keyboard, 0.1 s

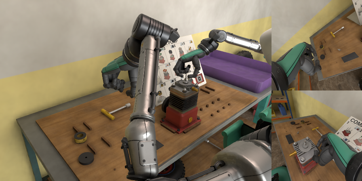R 209 382 852, -13 90 -42, -97 -2 25, 6, tips 18 32 106, 18 62 108, 7 43 74, -10 40 67, -21 39 60. L -31 294 543, 0 100 0, 70 0 -72, 7, tips 18 -31 106, 18 -63 107, 6 -43 74, -10 -40 66, -21 -39 59. Base. Camera 578, 0 46 89, 100 -1 0

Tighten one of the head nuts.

R> d1 f4 s1
